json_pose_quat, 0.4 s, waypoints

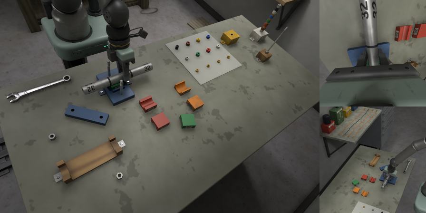R 424 55 56, 26 -1 -97, 97 1 26, 32. Camera 861 -184 631, -37 41 -83, 54 82 17
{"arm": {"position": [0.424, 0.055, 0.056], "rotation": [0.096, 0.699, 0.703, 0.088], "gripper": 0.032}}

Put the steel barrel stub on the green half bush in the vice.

{"arm": {"position": [0.423, 0.055, 0.049], "rotation": [0.100, 0.698, 0.704, 0.086], "gripper": 0.020}}
